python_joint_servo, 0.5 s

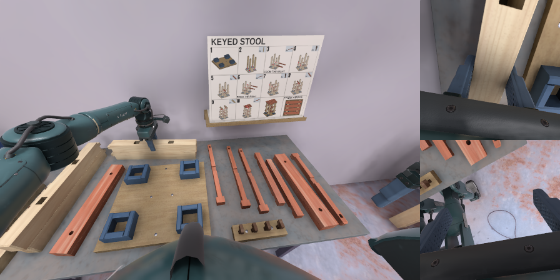R joints 47 135 -46 136 117 -77 23, 199 -431 255, -1 0 -100, -24 -97 0, 110. L joints 85 16 -101 38 -82 78 -74, 633 205 79, 0 -1 -100, -100 10 0, 39. Torso joints 298. Base. Head -6 41. Camera 113 -9 535, 76 -8 -65, -11 -99 0
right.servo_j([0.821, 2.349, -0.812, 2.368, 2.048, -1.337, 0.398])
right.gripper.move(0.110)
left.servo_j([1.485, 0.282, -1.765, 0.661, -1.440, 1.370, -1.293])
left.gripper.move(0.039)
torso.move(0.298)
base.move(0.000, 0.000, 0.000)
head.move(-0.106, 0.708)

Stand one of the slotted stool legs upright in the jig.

right.servo_j([0.823, 2.351, -0.813, 2.369, 2.048, -1.337, 0.397])
left.servo_j([1.580, 0.416, -1.712, 0.854, -1.368, 1.465, -1.076])
left.gripper.move(0.000)
